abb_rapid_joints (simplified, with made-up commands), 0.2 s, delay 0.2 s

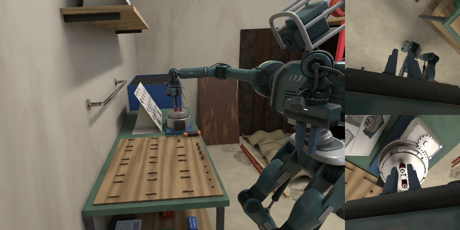R joints 97 66 -98 58 -87 90 -144, 486 -569 150, 0 1 -100, -70 -71 0, 21. L joints 97 86 -68 126 109 -113 61, 297 361 266, -1 0 -100, 30 -95 -1, 21. Torso joints 326. Base. Camera 703 823 536, -13 -94 -30, -99 16 -5
T_ROB_R: MoveAbsJ [96.7,66.2,-97.6,57.7,-86.7,90.3,-144.1], v10, fine, tool0;
T_ROB_R: g_MoveTo 20.8;
T_ROB_L: MoveAbsJ [97.1,86.2,-68.3,126.2,108.5,-113.0,61.4], v10, fine, tool0;
T_ROB_L: g_MoveTo 21.0;
Set_torso [326.5];
Set_base [0.0,0.0,0.0];

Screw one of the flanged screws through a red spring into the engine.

T_ROB_R: MoveAbsJ [95.9,66.0,-96.3,57.5,-87.1,90.8,-161.9], v30, fine, tool0;
T_ROB_R: g_MoveTo 10.9;
Set_base [0.1,-0.1,0.0];
